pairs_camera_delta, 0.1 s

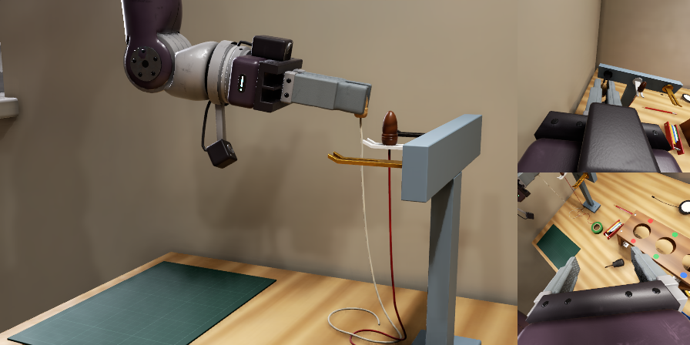R -171 -46 323, 60 65 46, 38 27 -88, 94. L 99 -77 676, 94 21 -27, -32 21 -92, 12. Base. Camera 1085, -1 -98 -19

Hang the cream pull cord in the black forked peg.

R: position x=+0 y=+0 z=+0 | L: position x=+0 y=+0 z=+0 rotation rx=+0.1 ry=+0.0 rz=+0.1 grip=-12 | base forward=+0 left=+0 turn_left=+0.0
